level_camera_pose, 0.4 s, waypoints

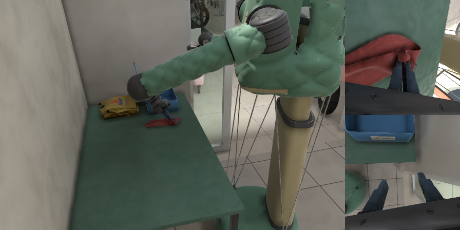R 95 700 1812, -37 92 11, -34 -24 91, 60. L -75 892 1486, 55 82 -16, 79 -57 -23, 4. Base. Camera 923, -3 50 86, 100 7 0
R524675703463592511466476591060 L481723622555582484579443477004 B500500500

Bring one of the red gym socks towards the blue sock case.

L479723622558581487579441482000
